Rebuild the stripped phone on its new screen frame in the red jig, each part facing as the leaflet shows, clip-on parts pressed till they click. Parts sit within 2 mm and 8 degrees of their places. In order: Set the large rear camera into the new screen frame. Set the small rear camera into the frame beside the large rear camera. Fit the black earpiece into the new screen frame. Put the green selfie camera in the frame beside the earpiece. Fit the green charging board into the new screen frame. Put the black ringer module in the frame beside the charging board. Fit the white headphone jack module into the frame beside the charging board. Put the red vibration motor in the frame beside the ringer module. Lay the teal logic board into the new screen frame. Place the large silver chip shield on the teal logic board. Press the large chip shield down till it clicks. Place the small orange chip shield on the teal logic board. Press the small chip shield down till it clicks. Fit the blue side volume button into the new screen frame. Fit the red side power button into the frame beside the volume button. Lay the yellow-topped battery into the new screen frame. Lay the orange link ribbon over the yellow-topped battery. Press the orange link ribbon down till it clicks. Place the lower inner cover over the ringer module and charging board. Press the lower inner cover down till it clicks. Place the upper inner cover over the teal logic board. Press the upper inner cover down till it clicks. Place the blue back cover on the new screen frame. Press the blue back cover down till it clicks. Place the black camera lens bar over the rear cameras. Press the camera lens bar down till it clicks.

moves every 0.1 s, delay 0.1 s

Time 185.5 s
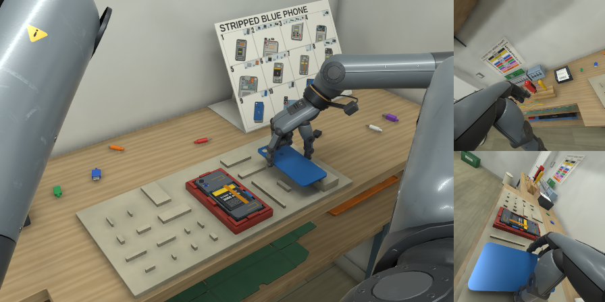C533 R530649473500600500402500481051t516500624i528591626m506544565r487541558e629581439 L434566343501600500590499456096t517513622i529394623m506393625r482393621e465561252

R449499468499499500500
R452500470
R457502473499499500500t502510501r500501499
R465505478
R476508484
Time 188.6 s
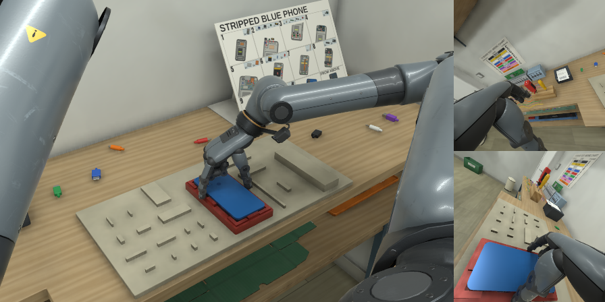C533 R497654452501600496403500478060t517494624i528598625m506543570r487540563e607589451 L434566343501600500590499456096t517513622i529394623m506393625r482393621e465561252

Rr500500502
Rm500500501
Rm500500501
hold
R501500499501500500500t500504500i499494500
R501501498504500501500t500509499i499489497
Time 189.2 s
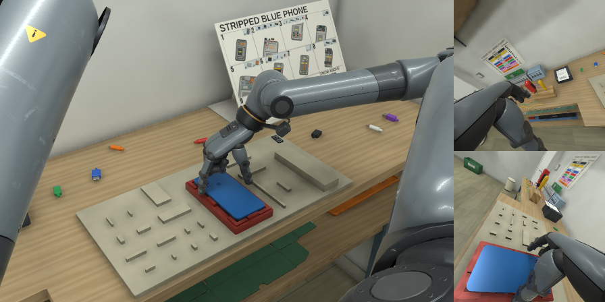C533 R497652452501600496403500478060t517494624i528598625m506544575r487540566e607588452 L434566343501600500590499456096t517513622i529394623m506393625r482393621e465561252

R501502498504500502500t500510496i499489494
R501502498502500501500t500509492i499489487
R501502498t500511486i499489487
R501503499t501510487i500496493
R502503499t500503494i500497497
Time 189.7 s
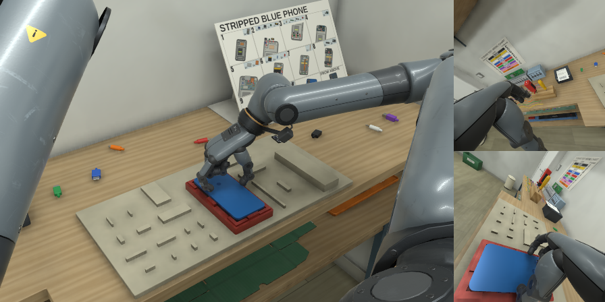C533 R497653451499600501403499478035t517510616i527579612m506544575r487540566e608588451 L434566343501600500590499456096t517513622i529394623m506393625r482393621e465561252

R502503498t500500499i500501499
R501502498t500501501i500497498m500500499r500500499
R501502498t500501498i500499499m500501500r500500501
R501502499t500502499i500498500m500500499r500501500
R501503499t500505498i500496499m500500498r500500498
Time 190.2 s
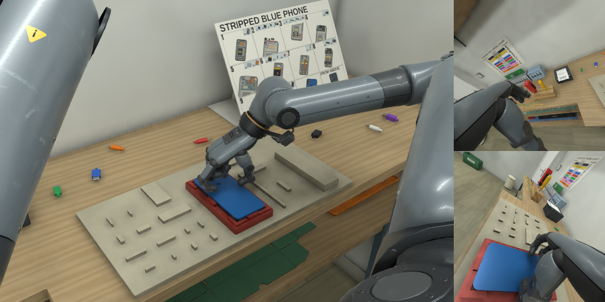C533 R498654451499600501403499478028t517515609i527576609m506544574r487540566e609589451 L434566343501600500590499456096t517513622i529394623m506393625r482393621e465561252

Rt500499500i500499500m500500501r500499500
R500502500t500499499i500502500r500500501
R500503500
R500503500
R500503500
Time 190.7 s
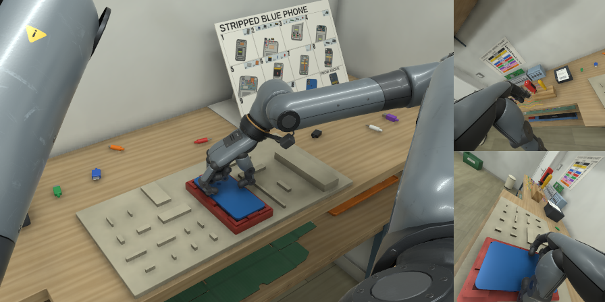C533 R498656450499600501403500478028t517516608i527576609m506544575r487540567e609589450 L434566343501600500590499456096t517513622i529394623m506393625r482393621e465561252

R500505500
R500508500
R501510500
R501513500i500501501 L499500501
R501515500
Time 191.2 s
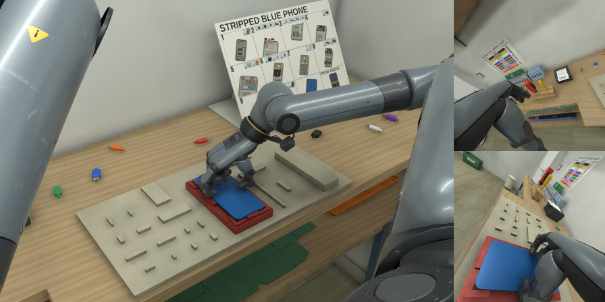C533 R498656450499600501403499478028t517516607i527576608m506544575r487540567e608590450 L434566343500600500590500456096t517513622i529394623m506393625r482393621e465561252

R501516500t500500501i500501502
hold
hold
Ri500501503
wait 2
R502508500t500497502i500504504
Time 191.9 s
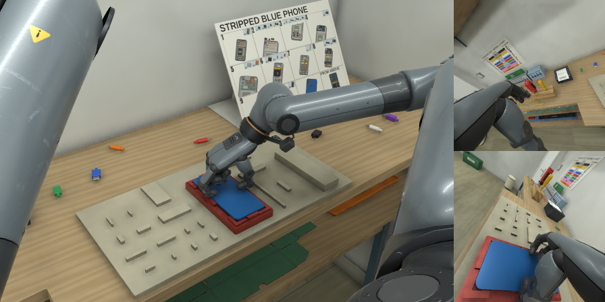C533 R498657450498600501403499477027t517516607i527576608m506544575r487540567e608591450 L434565342500600500590500456096t517513622i529394623m506393625r482393621e465561252

R502500500t500496502i500505504
R501497500t500496503
R501495501i500506503
R505493508t500500499 L501500500
R509491516i500500499
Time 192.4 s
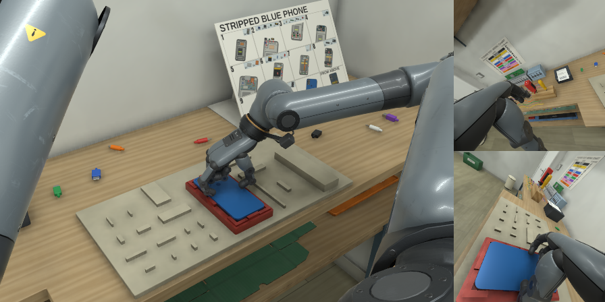C533 R498655451499600500403499477033t517513610i527581612m506544575r487540567e609589450 L434566343501600500590499456096t517513622i529394623m506393625r482393621e465561252

R513493526500499500500t500501499i500498498 L500500501
R517494535500498500500i500498498
R522496543500497500500
R524497547500497500500
R524499548500497500500
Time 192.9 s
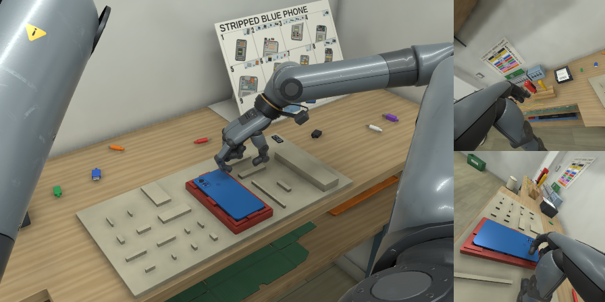C533 R508652469499600501403499474031t517514609i527579610m506544575r487540567e612581451 L434566343501600500590499456096t517513622i529394623m506393625r482393621e465561252

R523501548500497499500
R523502548500498499500
R523503547500498500500 L500500499
R523505547501497500500
R523506547501497499500
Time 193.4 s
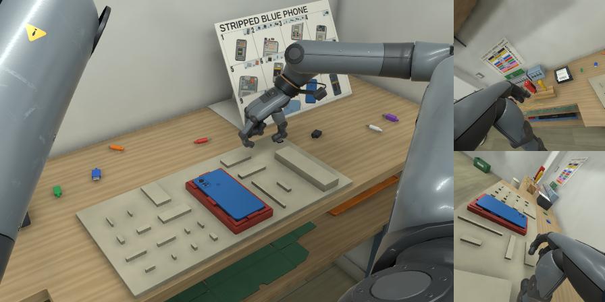C533 R521652496498600501405498470031t517514609i527579610m506544575r487540567e611584451 L434566343501600500590499456096t517513622i529394623m506393625r482393621e465561252

R521509541500498499500
R517512534500498499500
R512513524
R507512514
R504510506501500500500
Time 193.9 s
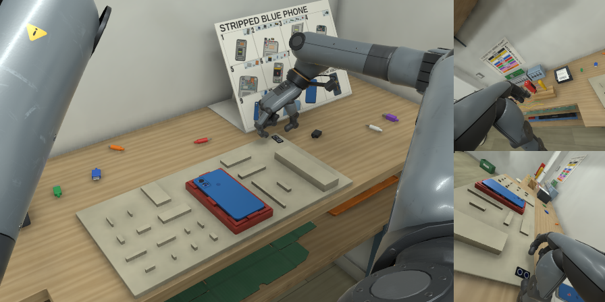C533 R530658514499600501406499466031t517514609i527579610m506544575r487540567e600591453 L434566343501600500590499456096t517513622i529394623m506393625r482393621e465561252

R502507502
hold
hold
hold
R499501500t500505499i499494499
R499502500t500511499i499489499
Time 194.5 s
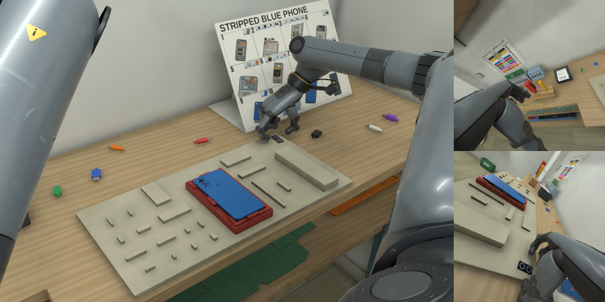C533 R530661515498600501406499466031t517514609i527579610m506544575r487540567e598592453 L434566343501600500590499456096t517513622i529394623m506393625r482393621e465561252

R499502499t500511499i499489499
R500502499t500510499i499492499
Ri499495500
Rt500501500i500499500
R500501500t500495500i500497499m500500499r500500499
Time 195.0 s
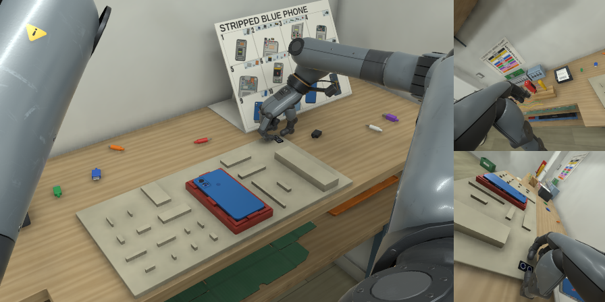C533 R530662515499600501406499466010t517528607i526565609m506544575r487540567e597593453 L434566343501600500590499456096t517513622i529394623m506393625r482393621e465561252

Rt500496500i500498500r500499500
R500502500t500503500
R500503500t500504500
Rm500500501
Rt501501499i500497499m500499500r500501499
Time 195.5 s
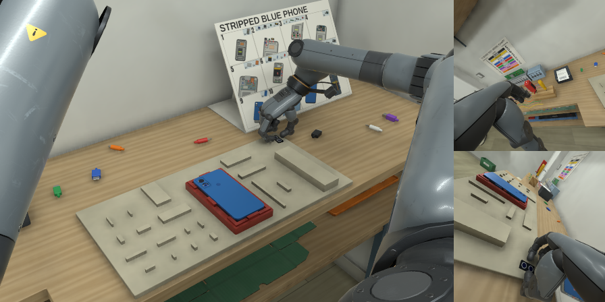C533 R530663515498600501406499466009t517528608i525563609m506544574r487540567e597593453 L434566343501600500590499456096t517513622i529394623m506393625r482393621e465561252

Rt500501500i500499500r500501500
Rt500501499i500498499
Rt500501500i500498500
Rt500504500i500496500m500501501
Ri500496501
Rt500504500i500496500
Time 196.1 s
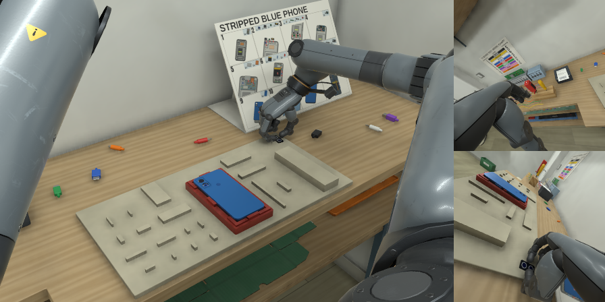C533 R530663515498600501406499466004t518531607i525559609m506544575r487541567e597593453 L434566343501600500590499456096t517513622i529394623m506393625r482393621e465561252

Rt500500499i500499499
Rt500502499i500497498m500500497r500500498
Rr500500497
R500498500t501504499m500500497r500500497
R500496500i500497499m500500497r500500497
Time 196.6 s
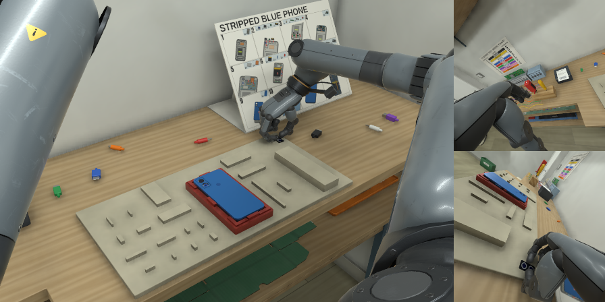C533 R530663515499600501406499466004t517531608i525558609m506544573r487541564e597593453 L434566343501600500590499456096t517513622i529394623m506393625r482393621e465561252

R498490497500499500500m500500497r500500497e504492502
R494484492i500496498m500500497r500500497
R486482483500499500500
R478482473m500500498r500501498
R472484465500498500500
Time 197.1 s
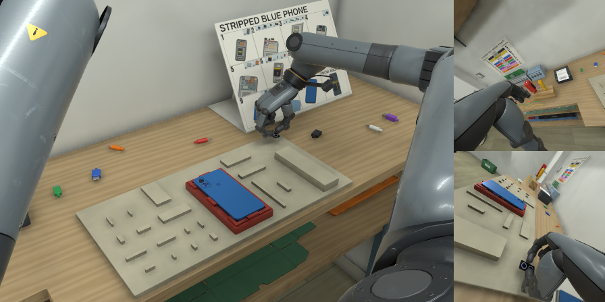C533 R526656510499600501406499465003t517531608i525558609m506544569r487541560e601589453 L434566343501600500590499456096t517513622i529394623m506393625r482393621e465561252

R467487459500497500500
R465491457500497500500e502495501
R465494457499497500500e498497502
R465496457499497500500e494501502
R465497456500497501500e491504502
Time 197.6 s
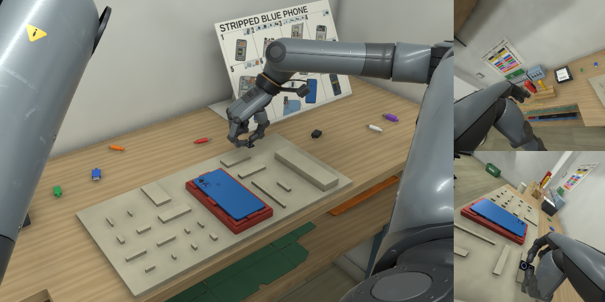C533 R507650487500600501408500460004t517531608i525558609m506544568r487542559e603587454 L434566343501600500590499456096t517513622i529394623m506393625r482393621e465561252

R464499456500497501500e487507502 L500500500
R465501457500497501500
R468503461
R473505466499498500500
R480507475
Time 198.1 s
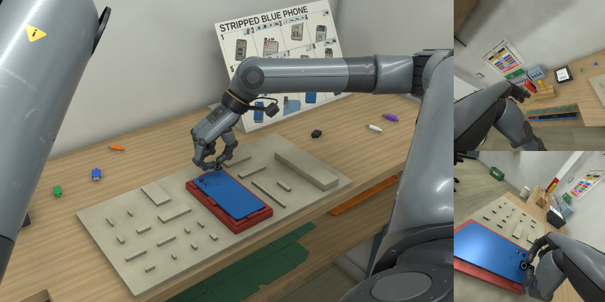C533 R489651464499600501410500456004t517531608i525558609m506544568r487542559e596591454 L434566343501600500590499456096t517513622i529394623m506393625r482393621e465561252

R487508484500499501500
R494508492
R499506498
hold
hold
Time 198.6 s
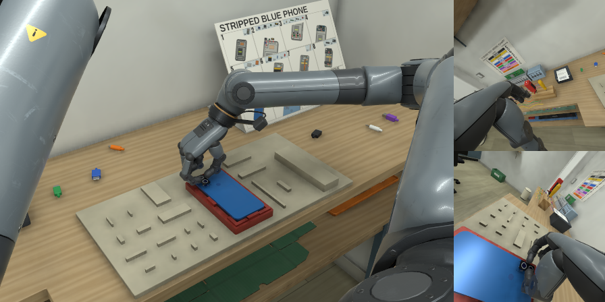C533 R484654458499600501411499454004t518531608i525558609m506544568r487542559e591595454 L434566343501600500590499456096t517513622i529394623m506393625r482393621e465561252

hold
R500501500501500499500
R500502500501500498500
R500503500501500499500
R500504500
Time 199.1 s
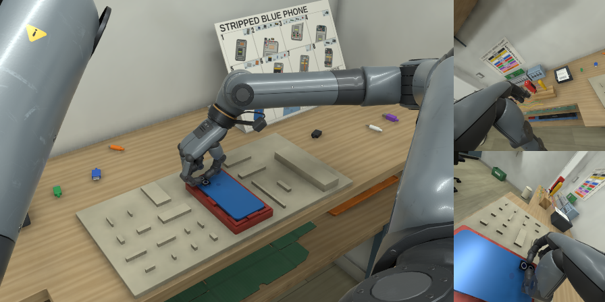C533 R484655458500600502411501454004t518531608i525558609m506544568r487542559e591595454 L434566343501600500590499456096t517513622i529394623m506393625r482393621e465561252

hold
hold
R501500500t500503499i500497499
Rt500501500i500499500
Rt500499500i500501500
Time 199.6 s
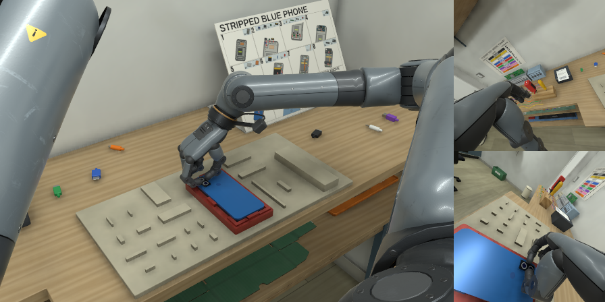C533 R484656458500600502411501454004t517531608i525558609m506544568r487542559e591596454 L434566343501600500590499456096t517513622i529394623m506393625r482393621e465561252

R500499500t500498500i500502500
R500497500t500497500i500503500
R500494500t500498500i500504500m500500503r500499503
Rm500499505r500499505
Rm500500505r500499505
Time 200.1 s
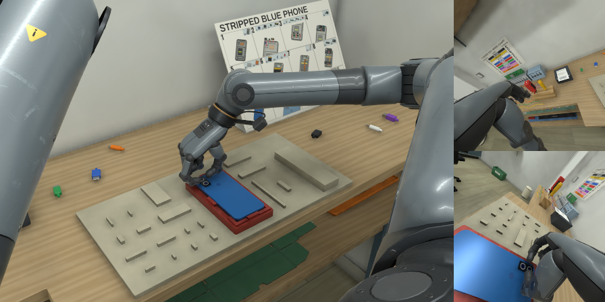C533 R484654458500600502411501454008t517529608i525562609m506544569r487541561e591595454 L434566343501600500590499456096t517513622i529394623m506393625r482393621e465561252

R500500500t500501500m500500504r500500504
hold
Rt500503500i500497500m500500502r500500502
R500500500499500501500t500505500i499495500
R500501500i499495500
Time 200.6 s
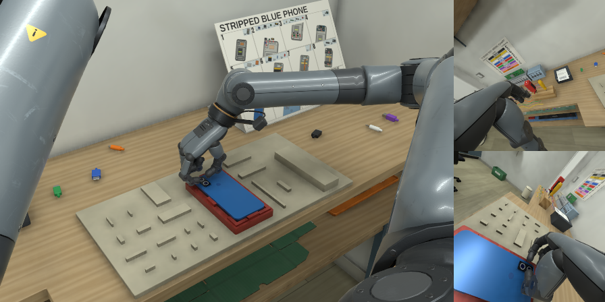C533 R484654458500600502411501454005t517531608i525561609m506544575r487540566e591595454 L434566343501600500590499456096t517513622i529394623m506393625r482393621e465561252

R501502501499500501500i500495500
Rt500502500
R500501500t500503500
R500502500t500499499i500499499
R500505500t501501498i500497498m500500499r500500499
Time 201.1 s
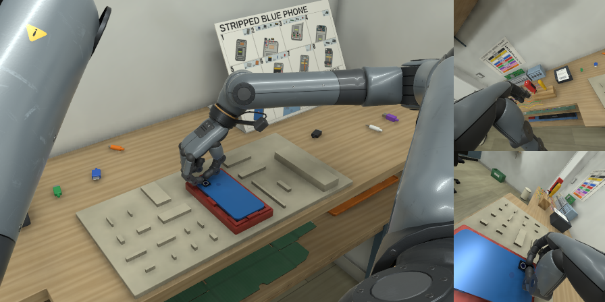C533 R484655459499600500411499454000t517536608i525556609m506544575r487540567e591595454 L434566343501600500590499456096t517513622i529394623m506393625r482393621e465561252

R500507500t500502500i500500499m500500499r500499500
R501508500t500502500i500499500
R501510500t500504499i500497499m500500498r500500498
R501513500t501506498i500494497m500500497r500500497
R501514500m500500497r500500497
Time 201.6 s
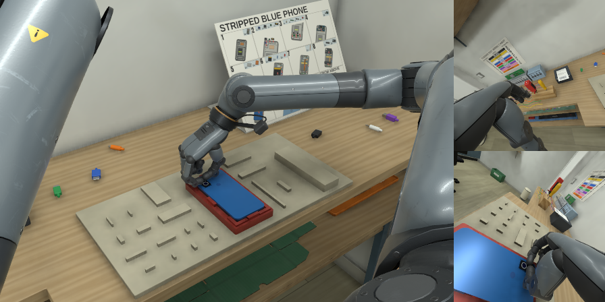C533 R484657458498600501411498455000t518538605i525553607m506544573r487540565e591596453 L434566343500600500590500456096t517513622i529394623m506393625r482393621e465561252

R502513501i500496499m500500497r500500497
Rm500500497r500500497
hold
Rm500500497r500500497
R502511500
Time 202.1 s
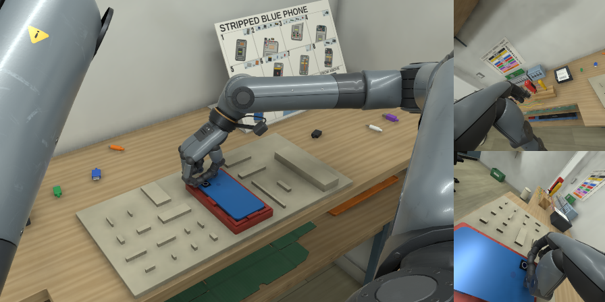C533 R484657459498600501411498455000t518539604i524551605m506544569r487540561e591597453 L434566342500600500590500456096t517513622i529394623m506393625r482393621e465561252

R502504500t500497503i500504502m500499500r500501500
R502497500t500486504i502517504m500500505r500500505
R501493500t500479504i502522503m500500507r500499506
R501491500t500479503i502521502m500500506r500500506
R502485500t499487501m500500503
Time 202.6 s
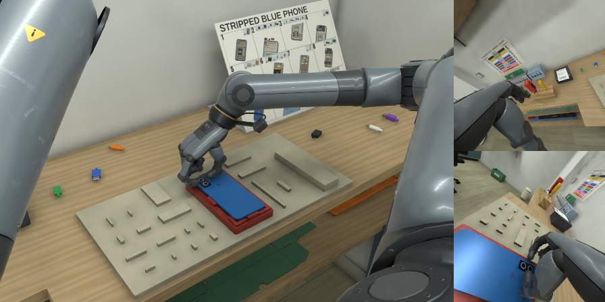C533 R484655459499600500411499455016t518524608i526569609m506544573r487539565e591596454 L433566343501600500590499456096t517513622i529394623m506393625r482393621e465561252

R503478500t499495499i500505500
R508468502t500499499
R515460503
R527458504
R539460505 L501500500
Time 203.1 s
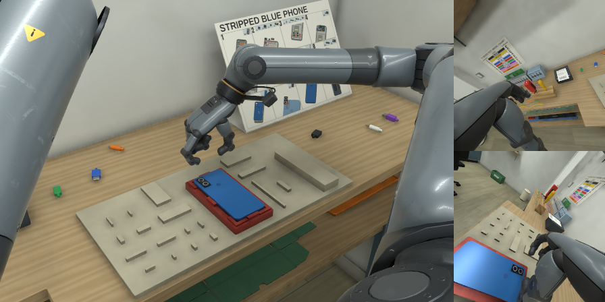C533 R489639459498600501411499454028t517516608i527577609m506543575r487540567e596588455 L433566343501600500590499456096t517513622i529394623m506393625r482393621e465561252

R547468505 L501500499
R551477505
R550487505
R545495505
R534500505
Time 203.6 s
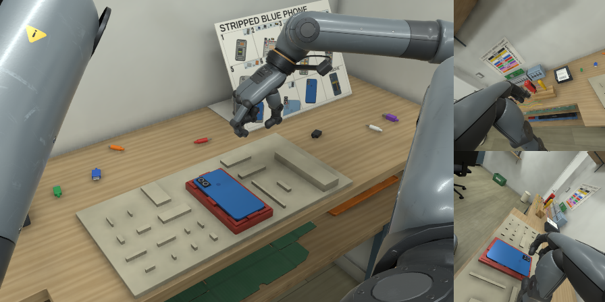C533 R515626462498600501411499454028t518516608i527577609m506544575r487540567e618576448 L434566343501600500590499456096t517513622i529394623m506393625r482393621e465561252

R524503504
R514505502
R507505501
hold
hold
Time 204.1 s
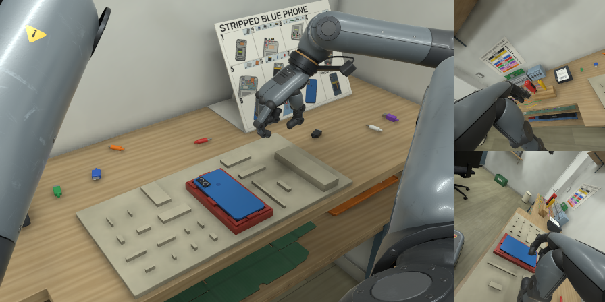C533 R525627463498600501411499454028t518516608i527577609m506544575r487540567e627581442 L434566343501600500590499456096t517513622i529394623m506393625r482393621e465561252

hold
hold
hold
hold
hold
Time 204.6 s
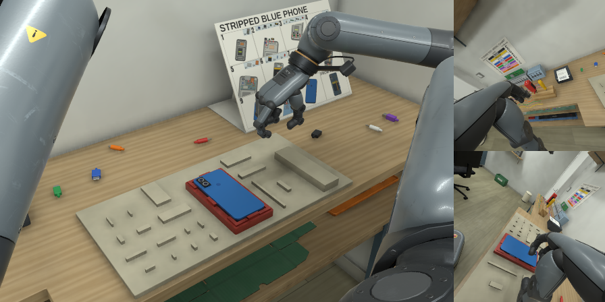C533 R524627463499600501411499454028t518516608i527577609m506544575r487540567e626581442 L434566343501600500590499456096t517513622i529394623m506393625r482393621e465561252

hold
hold
hold
hold
hold
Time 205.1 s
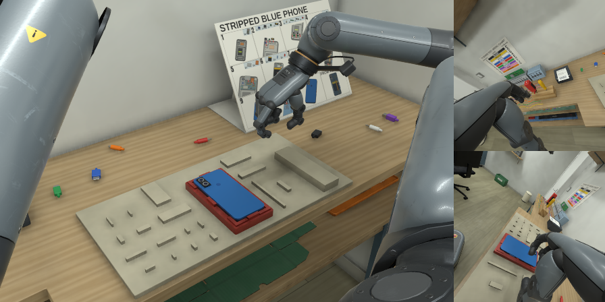C533 R524627463499600501411499454028t518516608i527577609m506544575r487540567e626581442 L434566343501600500590499456096t517513622i529394623m506393625r482393621e465561252

done
